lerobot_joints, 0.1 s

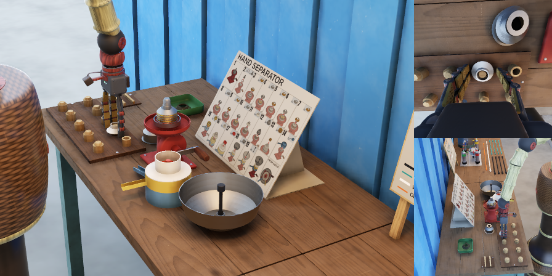R joints -35 44 42 74 0 20 32, 494 321 27, -1 0 -100, 4 -100 0, 72. Torso joints 372. Camera -122 -1538 956, 40 80 -45, 90 -44 1
{"j1.pos": -34.6, "j2.pos": 44.2, "j3.pos": 42.1, "j4.pos": 74.1, "j5.pos": 0.3, "j6.pos": 19.5, "j7.pos": 31.9, "grip.pos": 54, "t1.pos": 371.9}

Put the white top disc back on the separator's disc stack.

{"j1.pos": -34.6, "j2.pos": 44.2, "j3.pos": 42.1, "j4.pos": 74.2, "j5.pos": 0.3, "j6.pos": 19.5, "j7.pos": 31.9, "grip.pos": 37, "t1.pos": 372.0}
